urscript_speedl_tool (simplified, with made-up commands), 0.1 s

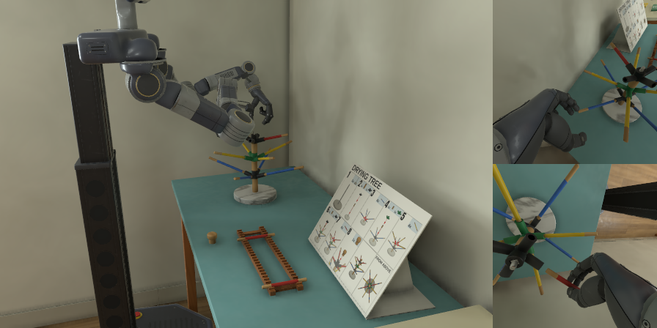R -91 434 1738, 12 46 88, -47 81 -35, 6, tips 15 36 124, 24 57 125, 6 57 125, -10 43 56, -22 41 51. L 42 438 1913, -27 93 -24, -93 -19 33, 43, tips 15 -18 125, 24 -76 125, 6 -76 125, -10 -40 66, -21 -39 60. Base. Camera 718, -1 32 95, 100 3 0

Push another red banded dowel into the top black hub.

right: speedl(in_tool([0.000, 0.000, 0.000, 0.00, 0.00, 0.00]), a=5)
right: rq_move(255)
right: set_thumb([0.000, 0.000, 0.000])
right: set_index([0.000, 0.000, 0.000])
right: set_middle([0.000, 0.000, 0.000])
right: set_ring([0.000, 0.000, 0.000])
right: set_little([0.000, 0.000, 0.000])
left: speedl(in_tool([0.000, 0.000, 0.000, 0.00, 0.00, 0.00]), a=5)
left: rq_move(141)
left: set_thumb([0.000, 0.000, 0.000])
left: set_index([0.000, 0.000, 0.000])
left: set_middle([0.000, 0.000, 0.000])
left: set_ring([0.000, 0.000, 0.000])
left: set_little([0.000, 0.000, 0.000])
set_base([0.000, 0.000, 0.00])
